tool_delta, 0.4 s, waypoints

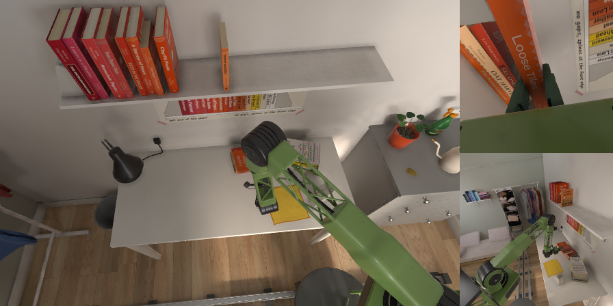R 112 1203 634, -22 3 97, 4 -100 4, 23. Base. Camera 2093, -1 87 50, 100 2 0

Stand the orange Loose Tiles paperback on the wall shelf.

R556646453495496552490 B500500500
